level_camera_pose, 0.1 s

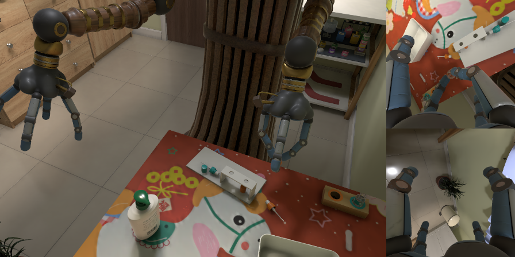R -438 562 593, -29 87 -41, -93 -35 -9, 195, tips 0 -110 179, 110 0 179, 0 109 179, -110 0 179. L 241 623 550, -14 85 -50, -93 6 36, 11, tips 0 14 179, 117 0 177, 0 -16 178, -117 0 177. Base. Camera 762, 0 69 72, 100 0 0
R391641398471587459407465491195t500500500i500500500m500500500r500500500 L560656387486585450407506536011t500500500i500500500m500500500r500500500 B500500500

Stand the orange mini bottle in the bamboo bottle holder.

Ri501500501r499500501 L574655384494581441402507520000t500493496m500511494
